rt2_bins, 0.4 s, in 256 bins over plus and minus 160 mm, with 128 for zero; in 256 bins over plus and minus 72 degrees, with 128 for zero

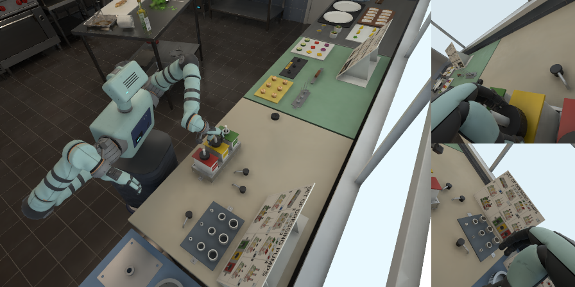R 337 -377 300, 0 0 -100, 100 -1 0, 57, tips 12 5 104, 20 74 105, 5 74 105. L 514 26 139, -1 0 -100, -75 -66 0, 42, tips 13 -11 104, 20 -66 105, 5 -66 105. Base. Camera 797 -658 1019, -25 59 -77, 95 31 -7

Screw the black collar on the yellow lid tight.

0 128 128 128 128 128 128 74 128 128 128 128 128 128 128 128 128 127 128 127 127 128 50 170 128 128 128 128 128 128 128 128 128 128 128 128
